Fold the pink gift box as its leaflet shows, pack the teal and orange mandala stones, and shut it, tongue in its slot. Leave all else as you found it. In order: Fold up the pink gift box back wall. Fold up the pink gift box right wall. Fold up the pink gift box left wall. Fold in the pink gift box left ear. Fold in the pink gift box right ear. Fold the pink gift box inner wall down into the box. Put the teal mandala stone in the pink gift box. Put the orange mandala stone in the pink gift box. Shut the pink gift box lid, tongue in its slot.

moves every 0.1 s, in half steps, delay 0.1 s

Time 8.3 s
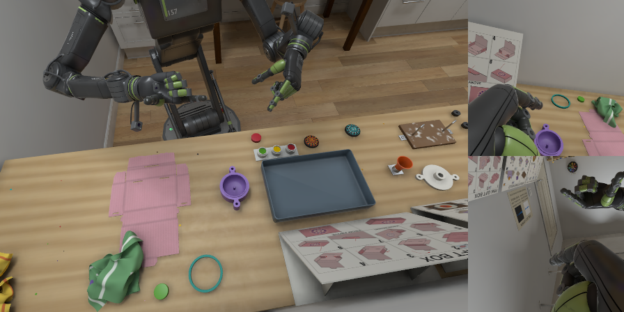C559 R470597343537446425593518532072t515488623i515606624m506544574r490540566l479539560e361633404 L519618373425559471470509595072t515512623i515395624m506456574r490460566l479461560e541646465

R560590465574524468500e584536484
R563608476577526480500
R564622489578526489500
R557630499579526499500
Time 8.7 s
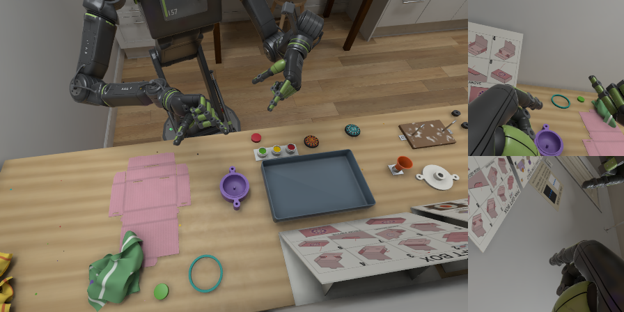C559 R481615336515483403598487518072t515488623i515606624m506544574r490540566l479539560e379641400 L519618373425559471470509595072t515512623i515395624m506456574r490460566l479461560e541646465

R542630504580526506500
R524614508575522512500
R507594510570518513500
R493572507565514510500e538494494
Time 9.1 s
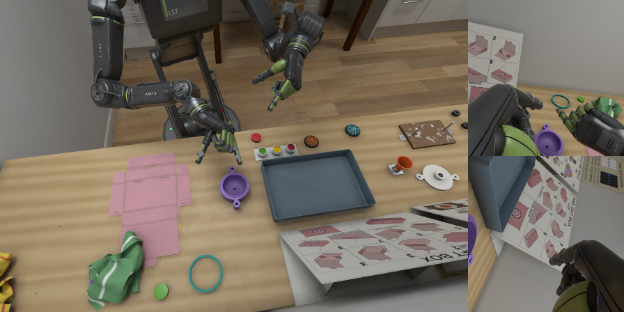C559 R489647336494544410599490489072t515488623i515606624m506544574r490540566l479539560e395643398 L519618373425559471470509595072t515512623i515395624m506456574r490460566l479461560e541646465

R487556507562510507500e531496495
R486544511556504504500e523494495
R487528512552502500500e516490493
R488516514551500496500e514490492
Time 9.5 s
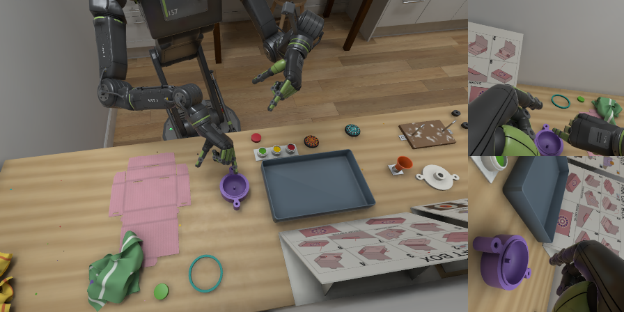C559 R487661339486577438598503481072t515488623i515606624m506544574r490540566l479539560e401642397 L519618373425559471470509595072t515512623i515395624m506456574r490460566l479461560e541646465

R491508517548496493500e513492493
R494502522544494491500e511492495
R497492523540492490500e509490495
R499488523537490487500e509492495
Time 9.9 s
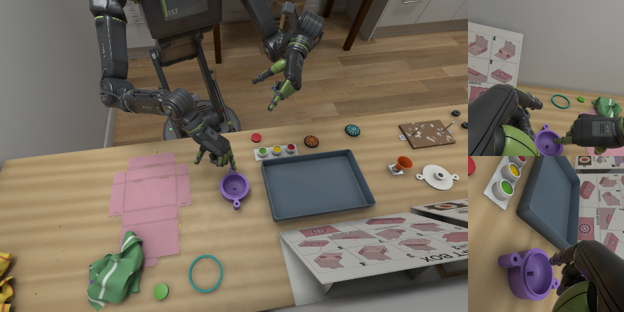C559 R485663343491593464599504485072t515488623i515606624m506544574r490540566l479539560e404640396 L519618373425559471470509595072t515512623i515395624m506456574r490460566l479461560e541646465

R501484524534490487500
R502480523529490487500
R502478520526490487500
R501478518522490488500
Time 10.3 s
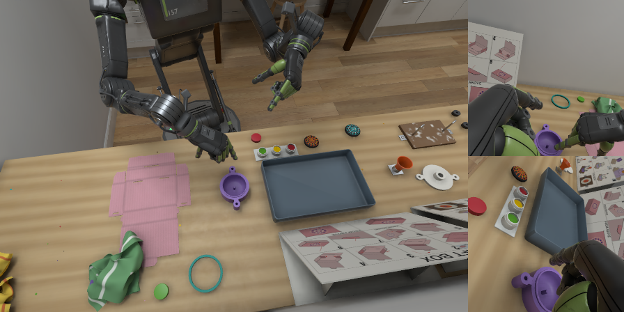C559 R486660349503600491600496493072t515488623i515606624m506544574r490540566l479539560e405639395 L519618373425559471470509595072t515512623i515395624m506456574r490460566l479461560e541646465

R501478518519492488500
R501480516516494491500
R500484511512494492500
R500486508510494493500
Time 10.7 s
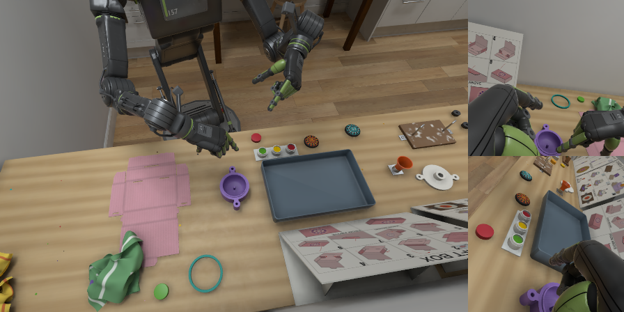C559 R487656353511599505599489498072t515488623i515606624m506544574r490540566l479539560e406638395 L519618373425559471470509595072t515512623i515395624m506456574r490460566l479461560e541646465

R500490506507496496500
hold
R500496503
hold
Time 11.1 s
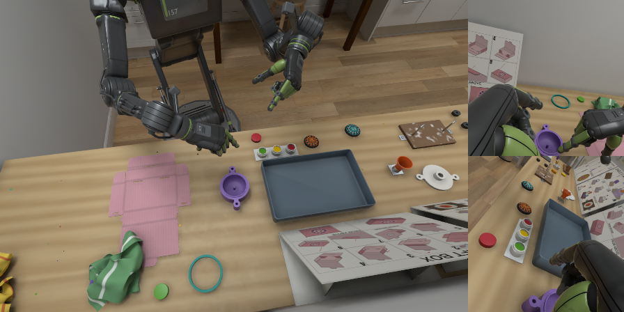C559 R487654354513599509599487500072t515488623i515606624m506544574r490540566l479539560e406637394 L519618373425559471470509595072t515512623i515395624m506456574r490460566l479461560e541646465

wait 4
R497496503
hold
hold
R500498503
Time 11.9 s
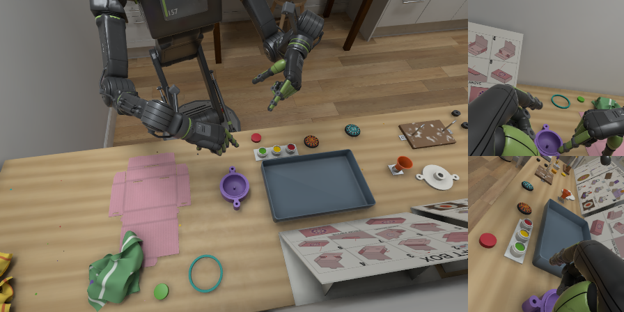C559 R487654354513599509599487500072t515488623i515606624m506544574r490540566l479539560e406638394 L519618373425559471470509595072t515512623i515395624m506456574r490460566l479461560e541646465

hold
Rt500509502i500491502 L501504504500500497500t500491502i500509502
Rt500512501i500489501 L507522504503498489500t500488501i500511501
Rt500512501i500487501 L514536506508496482500t500488501i500513501
Rt500509498i500488493 L517542509508494479500t500491498i500511493
Rt500510492i500488487 L517544509508494479500t500490492i500512487
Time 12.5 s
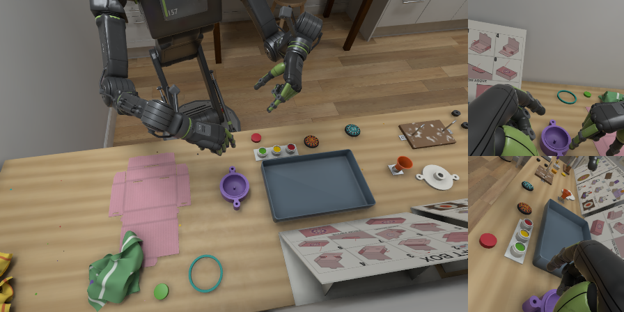C559 R487654354513599509599487500055t515499625i515594625m506544574r490540566l479539560e406638394 L521622374430565471469509595054t515501625i516406625m506456574r490460566l479461560e542646467

Rt500509489i500495492 L515542508508496479500t500491489i500505492
Rt500503494i500498494 L518542508508496479500t500497494i500502494
Rt500503494 L518542508508494479500t499497494
Rt500503499i500496498m500500499r500500499l500500499 L515542508508494479500t500497499i500504498r500500499l500500499
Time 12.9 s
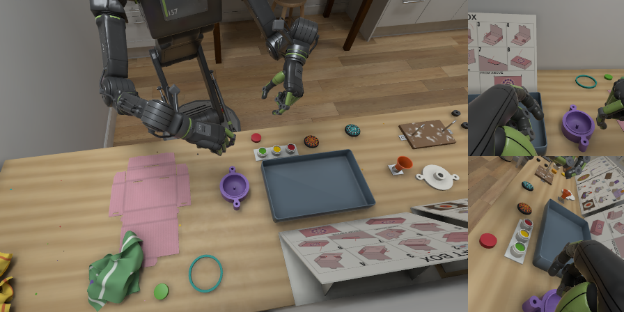C559 R487654354513599509599487500038t515510615i516583615m506544574r490540566l479539560e406638394 L525633375442577473467509594038t515490615i516417615m506456574r490460566l479461560e544647470

Rt499501498i499500499m500499500l500500499 L515542508508494479500t500499498i500500499r500499500l500500499
Rt499500498l500499500 L515542508508496479500t500500498r500499500l500500501
Rt500500498l500500501 L518542508508496479500l500500501
L518544508508494479500
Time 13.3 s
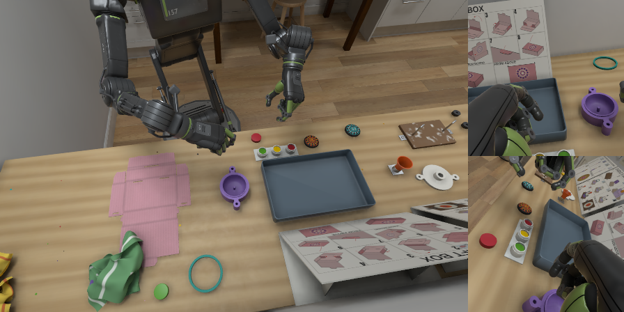C559 R487654354513599509599487500036t515512613i515581613m506543574r490540566l479539559e406638394 L529643377456586475464509593036t515488613i516418613m506456574r490459566l479461559e545648474

Rm500501500 L517544506508494479500r500501500
L513536505508496482500
Rr500500501 L507518504
hold
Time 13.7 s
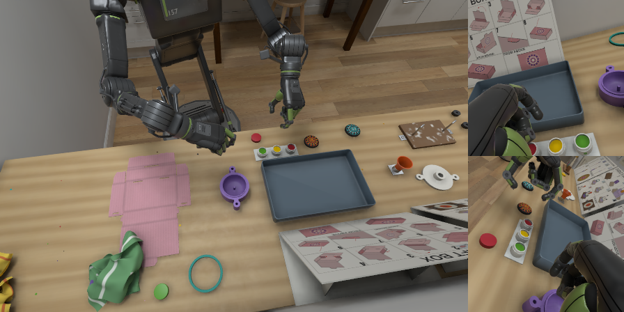C559 R487654354513599509599487500036t515512612i515582613m506544574r490540566l479539560e406638394 L534652378470593479462508592036t515488612i516418613m506456574r490460566l479461560e546649476

hold
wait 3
L497496503
hold
hold
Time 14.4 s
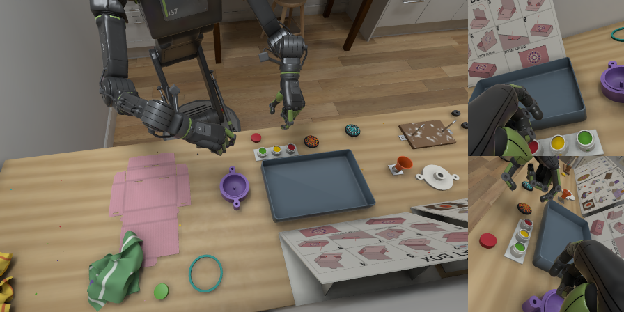C559 R487654354513599509599487500036t515512612i515582613m506544574r490540566l479539560e406638394 L534653378471593480462508592036t515488612i516418613m506456574r490460566l479461560e546649476

hold
B502494492
B505481477
B508466460
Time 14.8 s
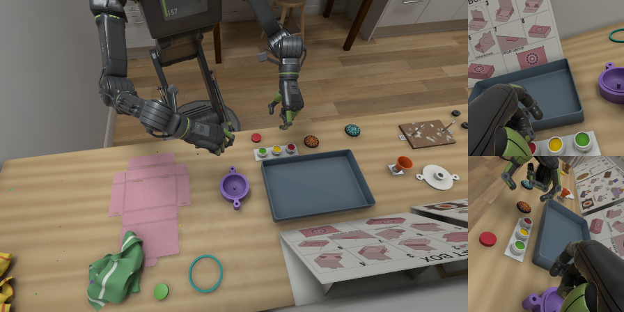C559 R484654353513599508599487499036t515512612i515582613m506544574r490540566l479539560e405638394 L532653376470593480464509593036t515488612i516418613m506456574r490460566l479461560e545649475

B510454446
B511447437
R496498501500500497500 B511446436
B510452442
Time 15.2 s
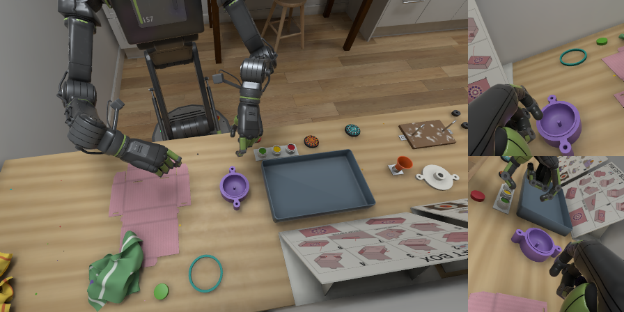C559 R443655335515599507597487482036t515512612i515582613m506544574r490540566l479539560e376638390 L493653350468594485479508598036t515488612i516418613m506456574r490460566l479461560e526649449

B508462453
B505475469
hold
hold
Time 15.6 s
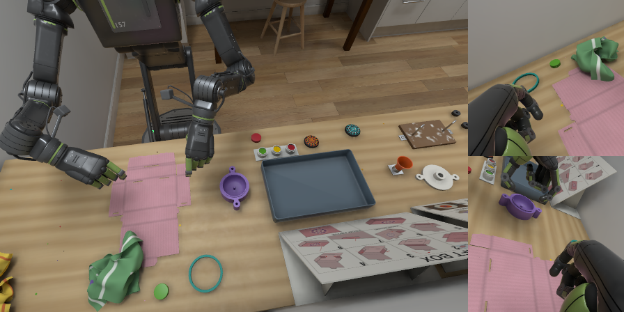C559 R412654329517599504594485471036t515512612i515582613m506544574r490540566l479539560e348638391 L463653338467594489491508599036t515488612i516418613m506456574r490460566l479461560e506649429

hold
hold
hold
hold
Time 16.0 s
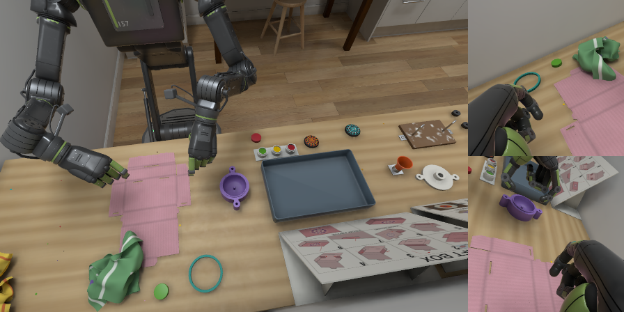C559 R414654329516599504595486471036t515512612i515582613m506544574r490540566l479539560e348638391 L466653338466593489491508599036t515488612i516418613m506456574r490460566l479461560e506649428

hold
hold
hold
hold
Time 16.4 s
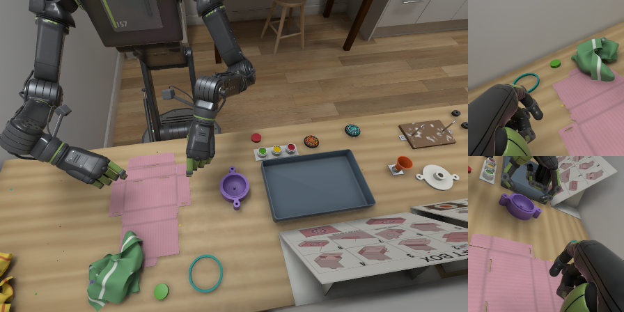C559 R413654329516599504595486471036t515512612i515582613m506544574r490540566l479539560e348638391 L465653338466593489491508599036t515488612i516418613m506456574r490460566l479461560e506649428

R501508504497496503500t500497505i500505508
R504516504491492505500t500490511i500517513
R505522506490490507500t500478511i501520510
R507522507490490507500
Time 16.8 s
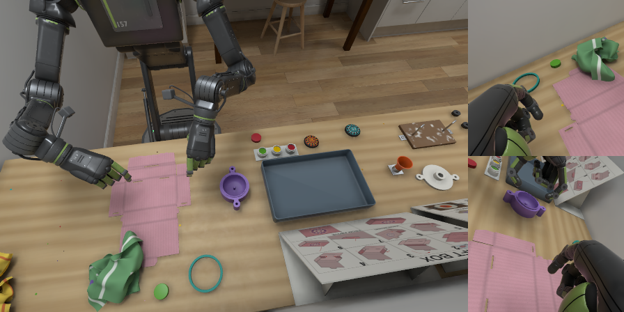C559 R414657329513599501596487475050t515505620i514596624m506544574r490540566l479539560e348638392 L465653338466593489491508599036t515488612i516418613m506456574r490460566l479461560e506649428

R508524509493490507500t502488501i501506499
R510526507493490507500t500495499i500503499
R510528507490490507500
R510528507490490507500
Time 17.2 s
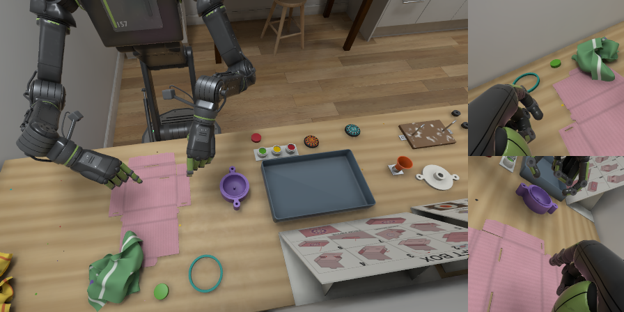C559 R416663330508600496598491483071t516488623i515605624m506544574r490540566l479539560e349640393 L465653338466593489491508599036t515488612i516418613m506456574r490460566l479461560e506649428

R508528509490490507500
R507532507490490507500
R507534507491490505500
R508534506493490507500
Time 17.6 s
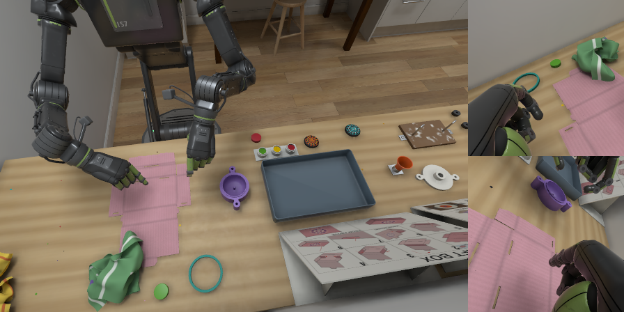C559 R417670331504599489599495491071t515488623i515604624m506544574r490540566l479539560e350642394 L465653338466593489491508599036t515488612i516418613m506456574r490460566l479461560e506649428

R508532506493490507500
R508530506491490505500
R507530504493494504500
R506528503497496503500
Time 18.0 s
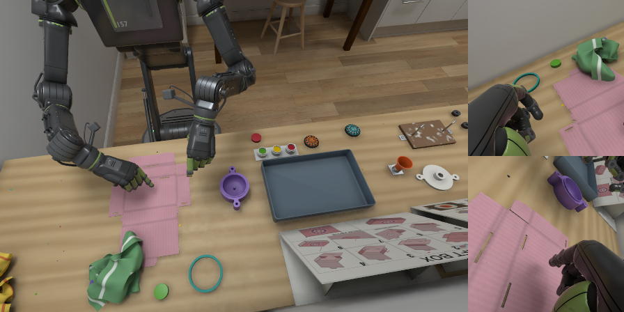C559 R419677332501599484600499499071t515488623i515604624m506544574r490540566l479539560e351644395 L465653338466593489491508599036t515488612i516418613m506456574r490460566l479461560e506649428

R503526500499498501500
R503524500
R501520501
R500516503
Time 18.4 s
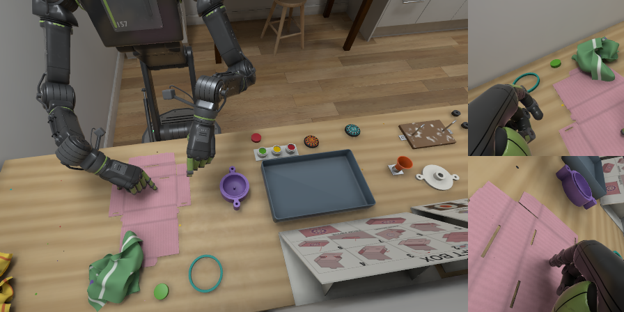C559 R420683332500598483600500500071t515488623i515604624m506544574r490540566l479539560e352645396 L465653338466593489491508599036t515488612i516418613m506456574r490460566l479461560e506649428

R499512501
R499514501
Ri500502499
Ri501503499
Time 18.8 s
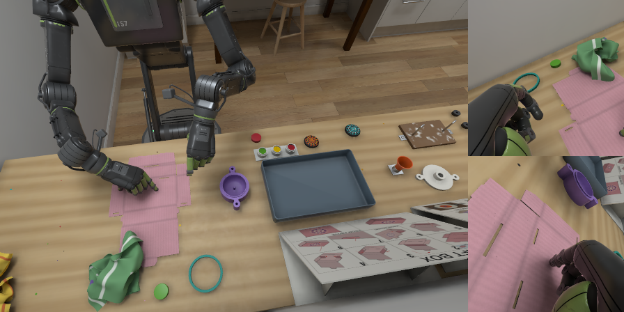C559 R420684332500598482600499500073t515486622i515604624m506544574r490540566l479539560e353646397 L465652338466593489491508599036t515488612i516418613m506456574r490460566l479461560e506649428

Rt500502501
Ri501504499
Rt500503501
R497514503i501504499
R497514506t500503501
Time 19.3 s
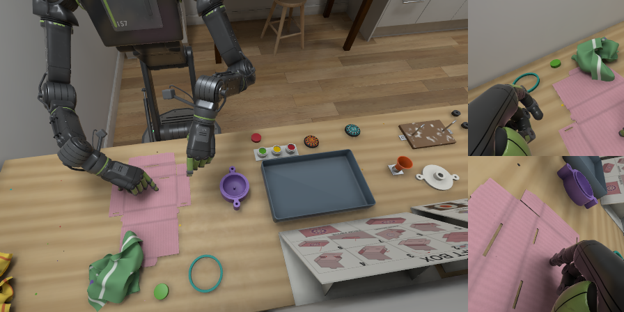C559 R420684331500598482600499500073t515487623i515605624m506544574r490540566l479539560e353646397 L465653338466593489491508599036t515488612i516418613m506456574r490460566l479461560e506649428

R498514516
R498514527
R499512537t502504501
R499512540t505504502
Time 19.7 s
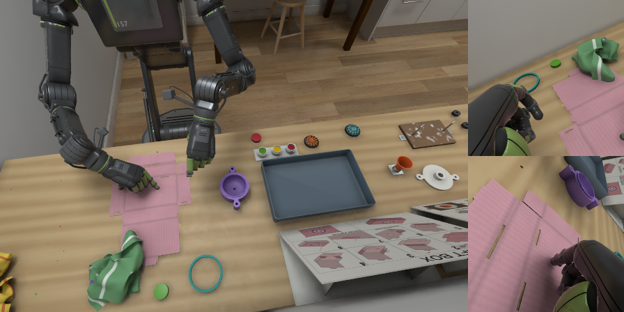C559 R420685334500598481600500499073t511487622i514607623m506544574r490540566l479539560e351647398 L465653338466593489491508599036t515488612i516418613m506456574r490460566l479461560e506649428

R499512540t506503502
R500512538t508503502i503501500
R499512537i503500500
R499512537t508503501
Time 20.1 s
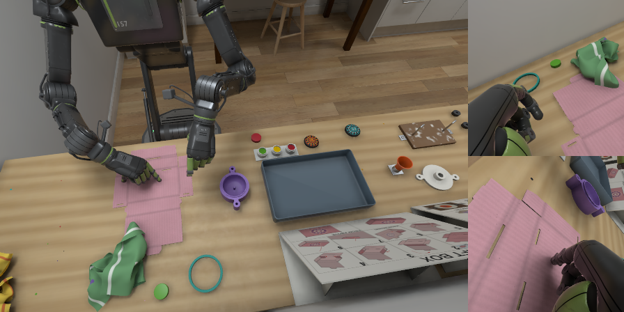C559 R421685341500598481600500499073t511488623i514607623m506544574r490540566l479539560e349650402 L465653338466593489491508599036t515488612i516418613m506456574r490460566l479461560e506649428

R500512538t509503501
R499514540i503500500
R499514540t509504502
R498514538
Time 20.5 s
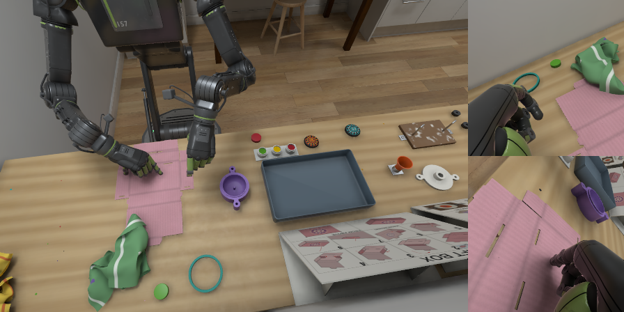C559 R421684347500598481600500499073t514486622i515605624m506544574r490540566l479539560e346652405 L465653338466593489491508599036t515488612i516418613m506456574r490460566l479461560e506649428

R499514540t508505502
R499514537t507506502
R498514527
Rt506506502
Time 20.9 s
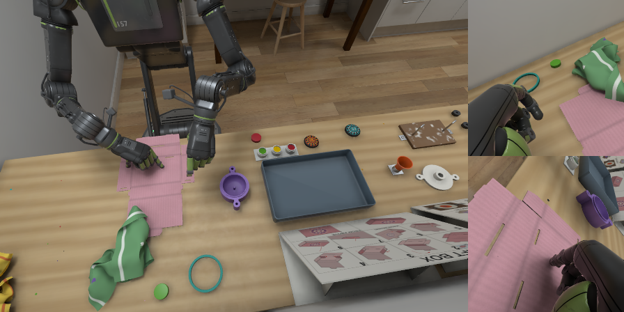C559 R422684354500598481600500499073t516486623i515605624m506544574r490540566l479539560e344654408 L465653338466593489491508599036t515488612i516418613m506456574r490460566l479461560e506649428

Rt506506502
hold
R497512508t506507502i503502499
R497496508
R497476506503502500500
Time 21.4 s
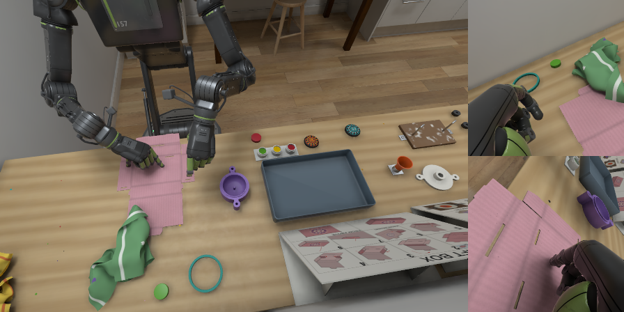C559 R421684354500598482600500499072t516487623i515605624m506544574r490540566l479539560e344654409 L465653338466593489491508599036t515488612i516418613m506456574r490460566l479461560e506649428

R499462490501512499500
R501456475502522496500t498498500i499503499
R501466463502530493500t495496499i498503499
R501476455500534492500t495495499
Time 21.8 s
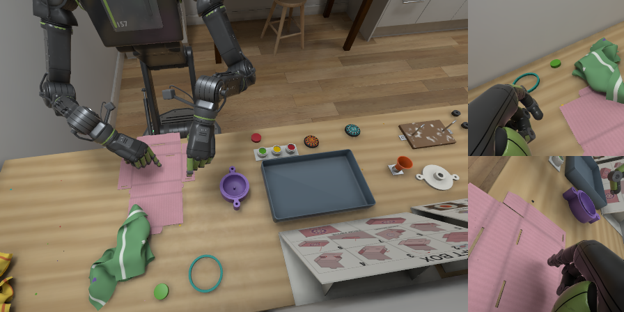C559 R421677351500599483599498488068t520492624i517604624m506544574r490540566l479539560e344653407 L465653338466593489491508599036t515488612i516418613m506456574r490460566l479461560e506649428

R503482453502536493500
R501484455502538493500i499500500
R501484455502538493500t499500500
R500484453500538492500
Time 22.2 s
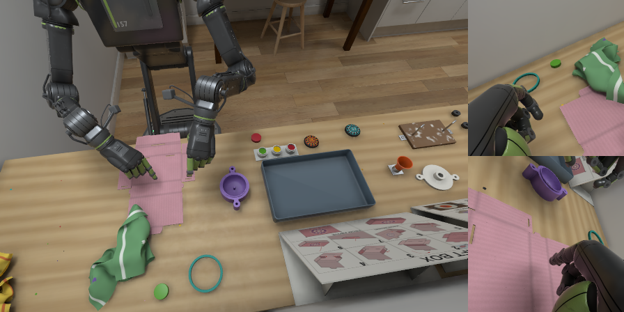C559 R422674341501599485592494462072t516488623i515606624m506544574r490540566l479539560e348652405 L465653338466593489491508599036t515488612i516418613m506456574r490460566l479461560e506649428

R500482453499538493500
R501484455500536494500
R501484455502538493500
R501484455502538493500e516484479
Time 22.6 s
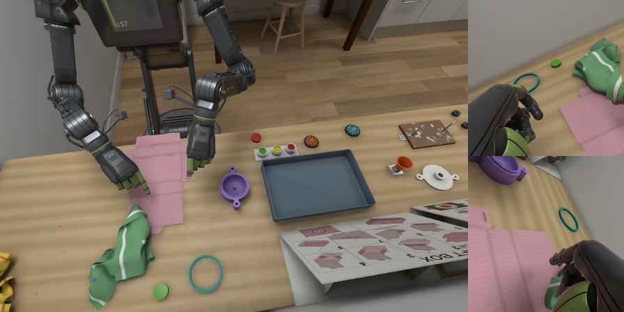C559 R422671330502599486578490438072t515488623i515606624m506544574r490540566l479539560e354652403 L465653338466593489491508599036t515488612i516418613m506456574r490460566l479461560e506649428

R501484455502538493500e502472470
R500484453502536493500e505472470
R501484455500536492500e512472472
R503484456500538494500e519474476
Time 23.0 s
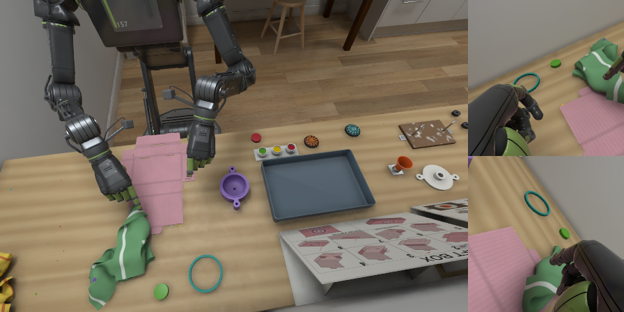C559 R423668320503599487557488419072t515488623i515606624m506544574r490540566l479539560e356647398 L465653338466593489491508599036t515488612i516418613m506456574r490460566l479461560e506649428

R501482455500538494500
R501484458502534493500
R501490475500522494500
hold
